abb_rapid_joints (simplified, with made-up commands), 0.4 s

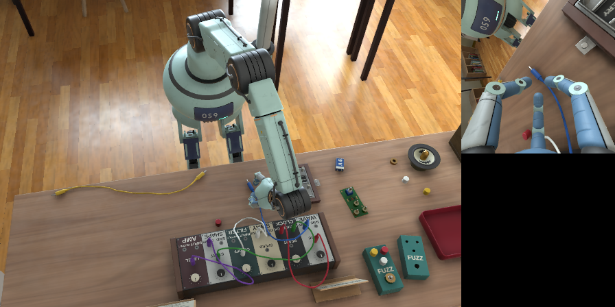R joints -10 55 68 -3 90 -2, 434 75 50, -65 -15 -74, 72 18 -67, 26, tips 0 -21 146, 19 11 147, -18 11 146. Torso joints 263. Base. Camera 1114 -157 1199, -58 12 -80, 19 98 1
MoveAbsJ [-10.2,55.4,67.9,-3.3,90.3,-1.9], v10, fine, tool0;
g_MoveTo 26.1;
Set_thumb [0.0,-20.6,146.3];
Set_index [18.7,10.5,147.1];
Set_middle [-17.9,11.0,146.4];
Set_torso [263.2];
Set_base [0.0,0.0,0.0];

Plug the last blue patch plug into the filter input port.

MoveAbsJ [-9.7,53.8,75.1,-3.3,84.0,-1.3], v80, fine, tool0;
Set_index [18.6,10.9,146.7];
Set_middle [-17.8,11.0,146.5];
Set_base [0.0,0.2,0.0];
